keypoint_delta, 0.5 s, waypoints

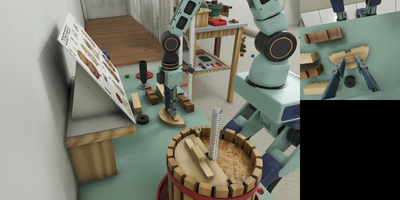R 57 507 801, -1 100 0, 36 1 -93, 36. Base. Camera 1317, -3 50 87, 100 5 0

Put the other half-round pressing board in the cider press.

R501489500512500467486500535
